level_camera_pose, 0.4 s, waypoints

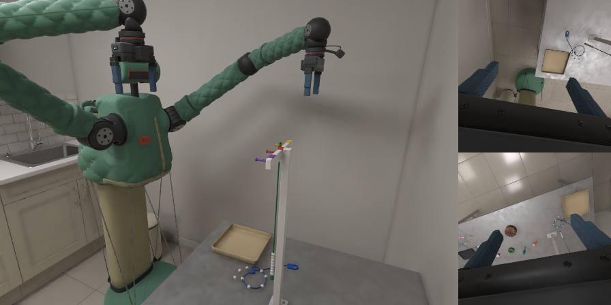R -269 32 784, 1 100 1, 53 -1 84, 110. L 309 49 997, 0 100 0, -52 0 -85, 110. Camera 657, 0 28 96, 100 -1 0
R433508446501600501553499584110 L577512499500600500448500415110

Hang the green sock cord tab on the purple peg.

R443508445516597519578476558070
